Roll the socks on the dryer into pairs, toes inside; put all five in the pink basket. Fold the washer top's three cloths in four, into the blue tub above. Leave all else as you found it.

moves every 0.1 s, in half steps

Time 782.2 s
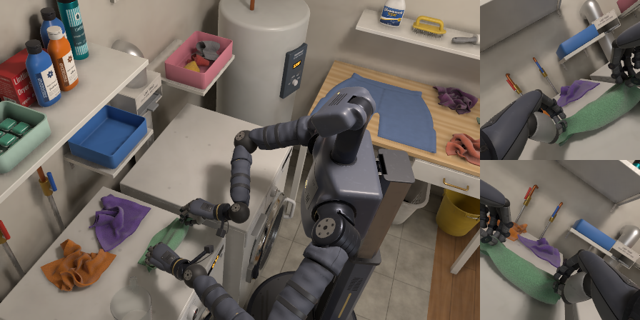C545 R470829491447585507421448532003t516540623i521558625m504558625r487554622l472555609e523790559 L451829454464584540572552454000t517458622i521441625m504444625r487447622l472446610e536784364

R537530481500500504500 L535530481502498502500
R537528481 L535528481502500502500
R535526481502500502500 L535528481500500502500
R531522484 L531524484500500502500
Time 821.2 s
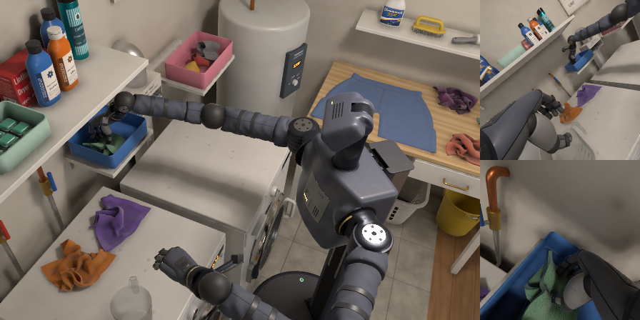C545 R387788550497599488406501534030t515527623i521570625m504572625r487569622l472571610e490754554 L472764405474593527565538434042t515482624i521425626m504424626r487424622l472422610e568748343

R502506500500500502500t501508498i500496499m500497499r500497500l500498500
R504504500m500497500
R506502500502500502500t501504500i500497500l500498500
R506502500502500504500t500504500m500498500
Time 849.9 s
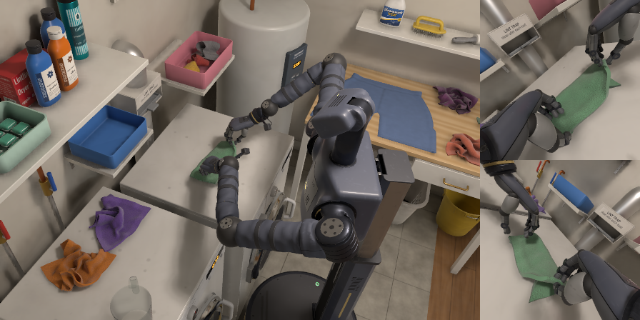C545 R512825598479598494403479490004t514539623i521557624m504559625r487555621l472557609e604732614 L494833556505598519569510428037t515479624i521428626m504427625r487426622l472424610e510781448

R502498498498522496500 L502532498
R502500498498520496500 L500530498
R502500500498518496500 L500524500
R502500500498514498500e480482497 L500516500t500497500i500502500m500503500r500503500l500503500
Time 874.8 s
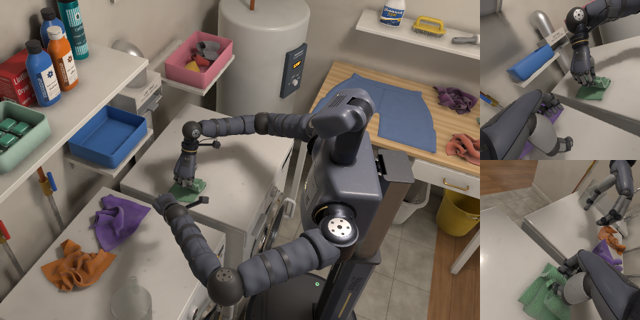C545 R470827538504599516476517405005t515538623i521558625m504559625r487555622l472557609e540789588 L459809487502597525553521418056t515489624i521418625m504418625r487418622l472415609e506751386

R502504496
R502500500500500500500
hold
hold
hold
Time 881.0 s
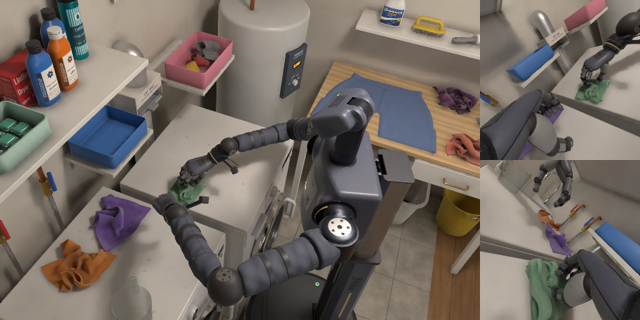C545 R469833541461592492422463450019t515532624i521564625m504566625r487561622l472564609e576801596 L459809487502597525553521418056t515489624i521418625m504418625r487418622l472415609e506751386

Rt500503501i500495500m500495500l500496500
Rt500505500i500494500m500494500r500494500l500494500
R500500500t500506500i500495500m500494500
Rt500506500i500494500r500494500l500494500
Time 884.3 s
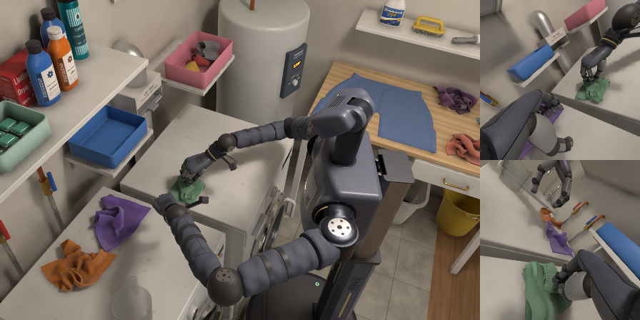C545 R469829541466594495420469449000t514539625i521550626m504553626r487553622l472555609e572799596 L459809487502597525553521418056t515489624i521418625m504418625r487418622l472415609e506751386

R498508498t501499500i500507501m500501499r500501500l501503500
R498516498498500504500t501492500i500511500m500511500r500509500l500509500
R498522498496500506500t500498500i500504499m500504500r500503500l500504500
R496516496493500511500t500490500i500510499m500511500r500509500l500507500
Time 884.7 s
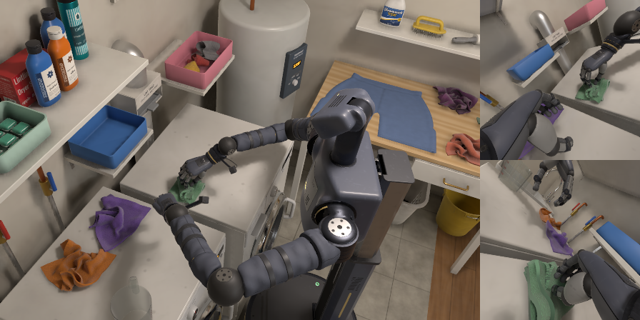C545 R468833541463592493421464449011t515534624i521560625m504560625r487560621l472562609e574801595 L459809487502597525553521418056t515489624i521418625m504418625r487418622l472415609e506751386

R492506495489500515500t500498500i500502500m500502500r500503500l500503500
R492504495487500519500t500490500i500510500m500510500r500510500l501509500
R492502495487500519500t500497500i500503500m500503500r500503500l500505500
R492498495489500517500t500488500i500510500m500510500r500510500l500511500
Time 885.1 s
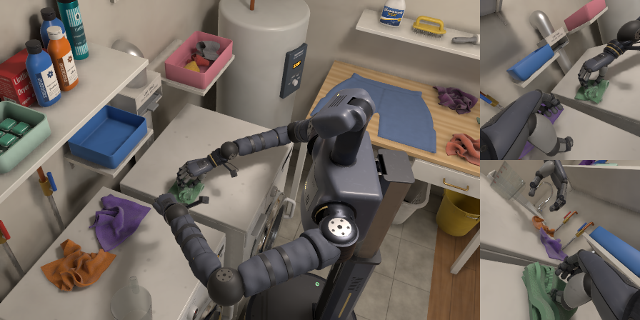C545 R465833539451585484427449453027t514526624i521568625m504568625r487568622l473570610e577803594 L459809487502597525553521418056t515489624i521418625m504418625r487418622l472415609e506751386

R494494496491500515500t501489499
R498496498495500508500t501489499
Rt501492499
hold
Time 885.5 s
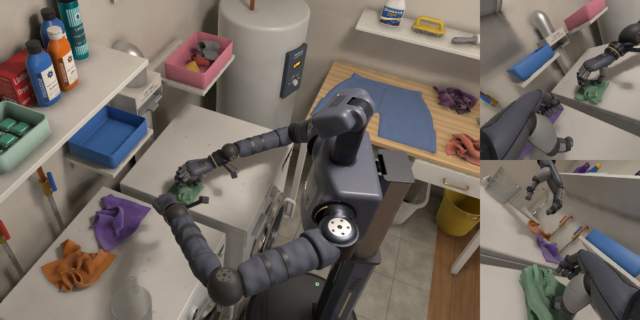C545 R465832538446582481430444455045t515515623i521574626m504575625r487575622l472577610e578804594 L459809487502597525553521418056t515489624i521418625m504418625r487418622l472415609e506751386

Rt500498500
Rt500499501
R498500498t500500501
R492500497t500501501
R485500493t500502501
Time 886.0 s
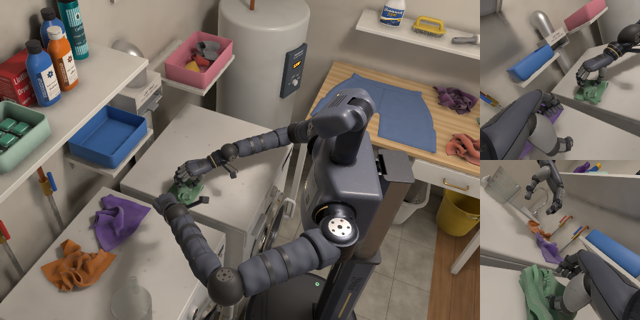C545 R463832538446582481430444455044t515515624i521574626m504575625r487575622l472577610e577804593 L459809487502597525553521418056t515489624i521418625m504418625r487418622l472415609e506751386

R481500489t500502501 L500500500
R481500489t500502500
R481498491t500502500
R481498491
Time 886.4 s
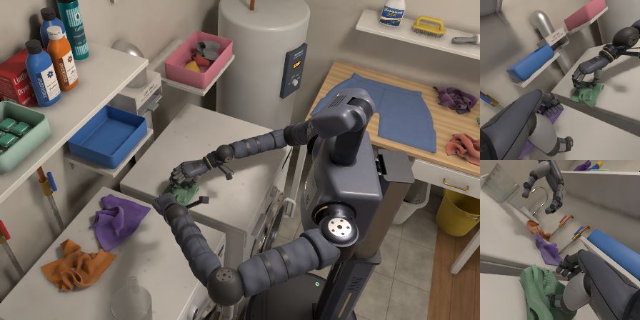C545 R459832536446582481430444455042t515518625i521574626m504575625r487575622l472577610e573805591 L459809487502597525553521418056t515489624i521418625m504418625r487418622l472415609e506751386

R481498493t500501500
R483498491
R481496491t499501500
R481494491
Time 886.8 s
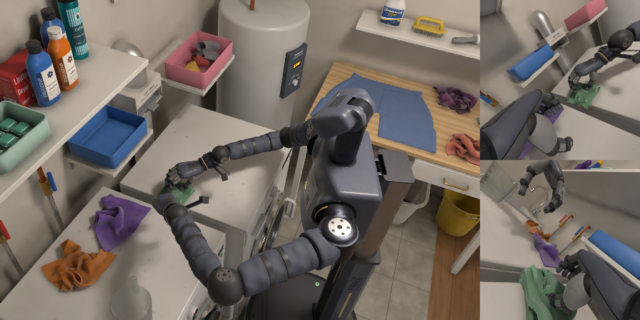C545 R455831534446582481430444455041t515519625i521574626m504575625r487575622l472577610e569806589 L459809487502597525553521418056t515489624i521418625m504418625r487418622l472415609e506751386

R481492491
R483494491
R483494491
R483492491
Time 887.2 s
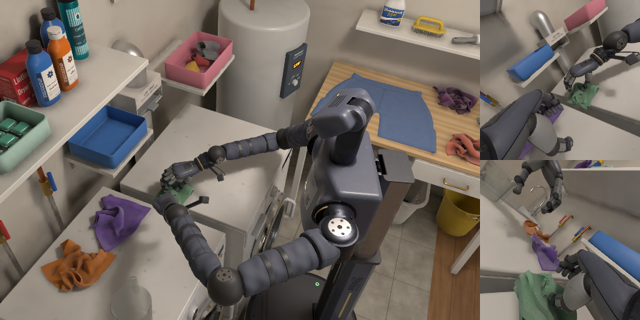C545 R451830532446582481430444455041t515519625i521574626m504575625r487575622l472577610e566807587 L459809487502597525553521418056t515489624i521418625m504418625r487418622l472415609e506751386

R481492491
R483494491
R492496495
hold
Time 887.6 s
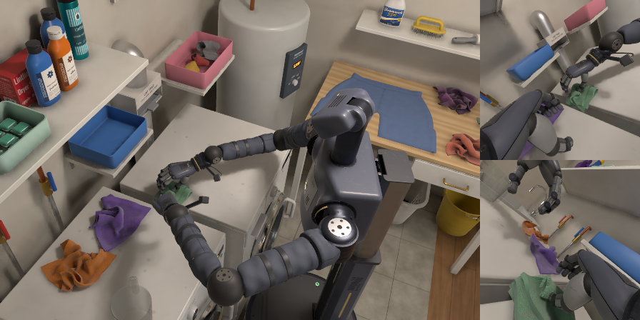C545 R448829530446582481430444455040t514519625i521574626m504575625r487575622l472577610e562807585 L459809487502597525553521418056t515489624i521418625m504418625r487418622l472415609e506751386

hold
hold
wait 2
R506508506
R513514511
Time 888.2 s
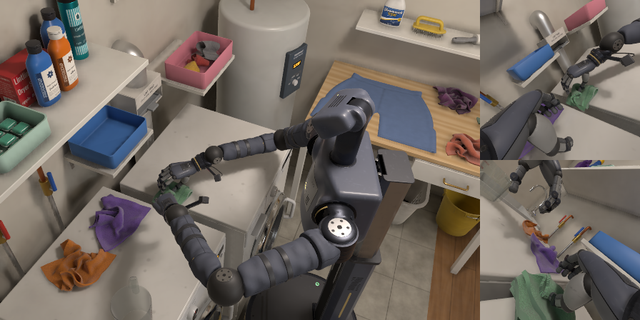C545 R449830531446582482430444455040t514519625i521574626m504575625r487575622l472577610e563807586 L459809487502597525553521418056t515489624i521418625m504418625r487418622l472415609e506751386

R513518511
R508522505
R506518504
R506510504t501499500
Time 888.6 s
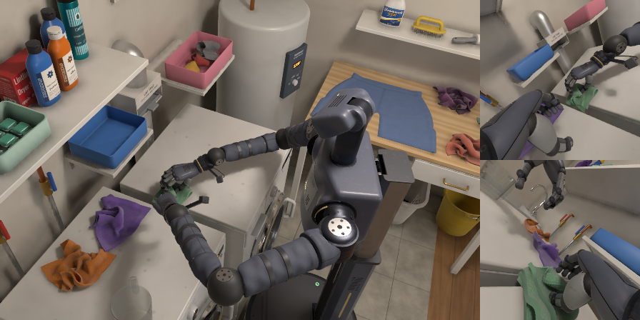C545 R451834533446582481430444455039t514521625i521574626m504575625r487575622l472577610e565807587 L459809487502597525553521418056t515489624i521418625m504418625r487418622l472415609e506751386

R511506507
R517502513t501497500
R521502518
R526502520t500495500
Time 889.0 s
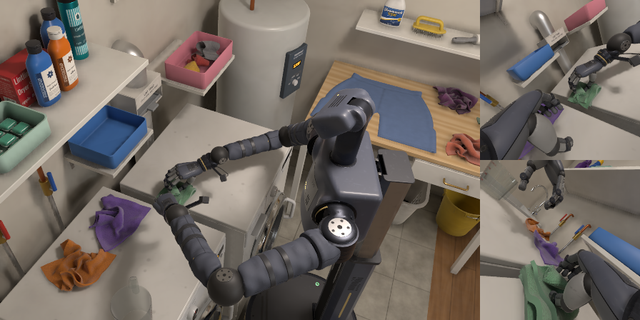C545 R455834536446582482430444455038t515522624i521574626m504575625r487575622l472577610e568805590 L459809487502597525553521418056t515489624i521418625m504418625r487418622l472415609e506751386

R526500522
R528500522t500494500
R528502522
R526502520
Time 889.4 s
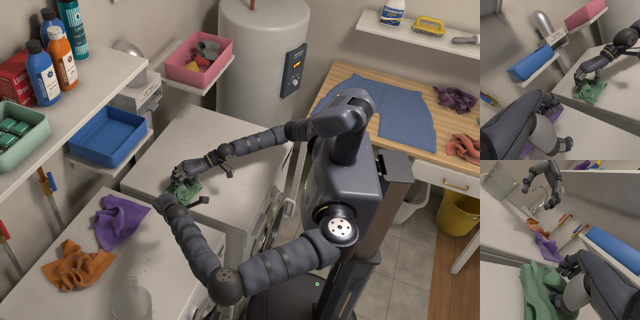C545 R461834541446582482430444455040t515519624i521574626m504575625r487575622l472577610e574802595 L459809487502597525553521418056t515489624i521418625m504418625r487418622l472415609e506751386

R521502516500500500500
R517502513t500495501
R511502507
hold
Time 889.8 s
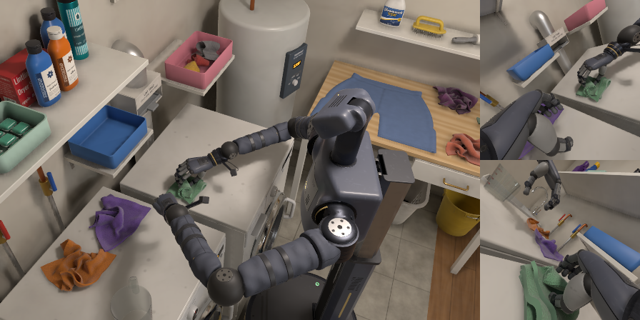C545 R464834543446582482430444455041t515519624i521574626m504575625r487575622l472577610e578799597 L459809487502597525553521418056t515489624i521418625m504418625r487418622l472415609e506751386

hold
hold
R494498496502500496500t500492500i500503500m500503500r500503500l500503500
R489494493504500494500t500493500i500502500m500501500r500502500l500502500
R489494491500500502500
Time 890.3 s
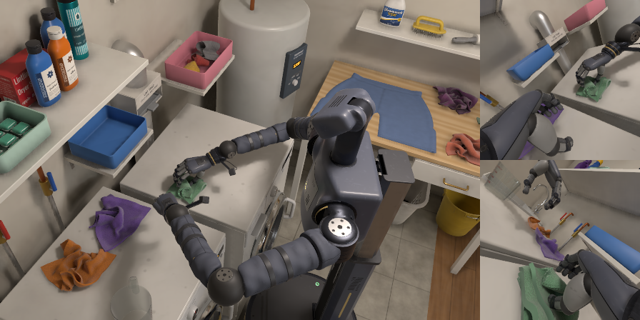C545 R463833542448584483429446454047t515514624i521576626m504576625r487577622l472579610e576800597 L459809487502597525553521418056t515489624i521418625m504418625r487418622l472415609e506751386

R491498493495500510500t500502500i500497500m500497500r500497500l500497500
R494500496491500513500t500506500m500499500r500494500l500494500
R496502498491500513500t500504500i500496500m500497500r500497500l500499500
R500502500495500510500t500505500i500495500m500495500r500496500l500497500
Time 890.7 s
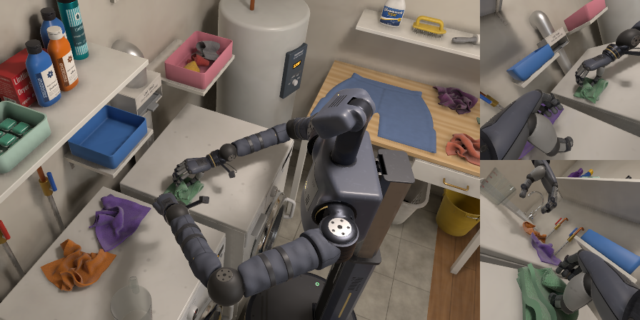C545 R462833541441577478434438458040t515518624i521573626m504574625r487573622l472576610e576800596 L459809487502597525553521418056t515489624i521418625m504418625r487418622l472415609e506751386

R502502502496500506500t500508500i500494500r500495500l500496500
R504502502t500510500i500494500m500495500l500497500
R504504504498500502500t500507500i500494500m500495500r500495500l500493500
R504504504498500502500i500494500m500495500r500495500l500495500
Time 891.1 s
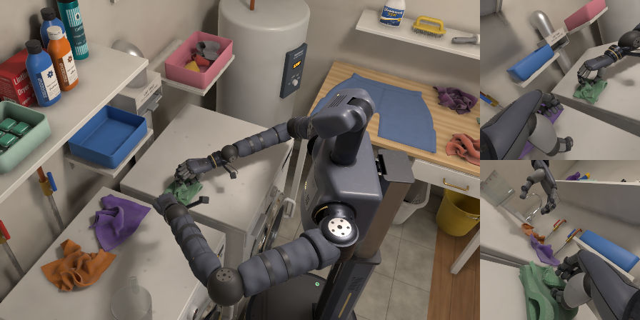C545 R462833542439576477436435459023t515528624i521565626m504567625r487567622l472569610e577800597 L459809487502597525553521418056t515489624i521418625m504418625r487418622l472415609e506751386

R504502504t500507500i500494500m500492500r500495500l500492500
R506502504498500502500t500503500i500494500m500495500r500495500l500494500
R506502502t500503500m500495500r500495500l500494499
Rt500504500m500496500r500496500
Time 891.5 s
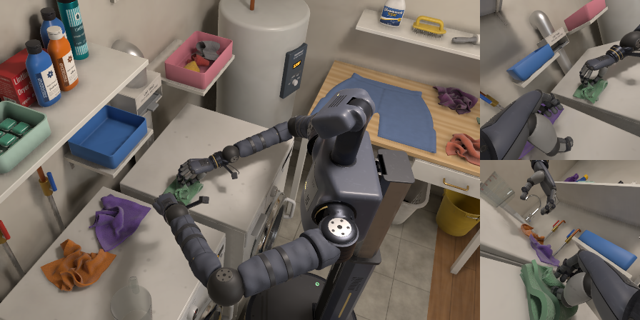C545 R463834542438575476437434459014t515531624i522560626m504561626r487560622l472561609e578799598 L459809487502597525553521418056t515489624i521418625m504418625r487418622l472415609e506751386

R500500500
Rt501503499i499495498m500499499r500493500l500494500
Rt501508498i499491498m500497499r500493500l500493500
Rt501510497i499490498r500494500
hold
